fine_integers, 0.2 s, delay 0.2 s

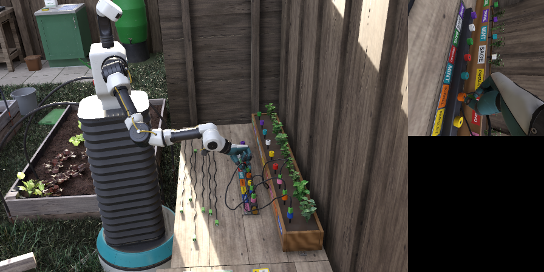R 541 -565 84, 45 -47 -76, 72 69 0, 0, tips 32 38 123, 16 55 125, 7 45 63, -10 43 55, -22 42 51. Base. Camera 118 -2049 1066, 14 87 -47, 98 -19 -6
54079,-56458,8367,9700,22663,-3558,0,3188,3784,12322,1625,5479,12480,661,4506,6258,-988,4324,5549,-2213,4212,5059,0,0,0

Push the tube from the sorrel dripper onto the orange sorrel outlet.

54086,-56470,8353,9699,22661,-3556,0,3133,4318,12177,1748,4919,12259,654,4504,6331,-1006,4261,5586,-2178,4213,5056,-8,-21,0
